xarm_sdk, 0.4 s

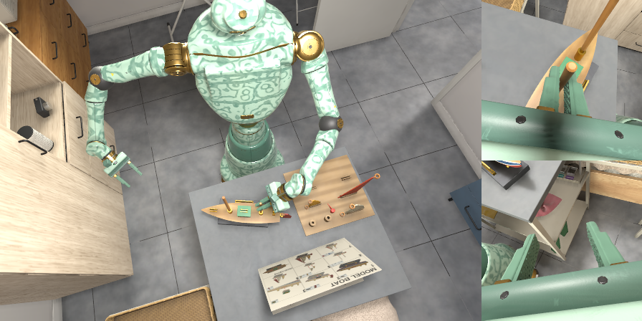R 354 -534 192, 55 56 -62, 71 -70 0, 62. L 537 17 238, 19 -75 -63, -97 -24 1, 8. Base. Camera 803 7 1414, -37 -4 -93, 7 100 -7
right.set_servo_cartesian([353.8, -534.0, 192.4, 179.9, -52.0, 45.4])
right.set_gripper_position(481)
left.set_servo_cartesian([536.6, 17.5, 237.8, 179.5, -50.7, -75.5])
left.set_gripper_position(61)
base.move(0.0, 0.0, 0.0)

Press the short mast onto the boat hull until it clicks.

right.set_servo_cartesian([353.8, -533.9, 192.5, 179.8, -51.9, 45.4])
left.set_servo_cartesian([536.4, 17.4, 233.3, 179.5, -50.8, -75.4])
left.set_gripper_position(0)
base.move(0.0, -0.2, 0.0)
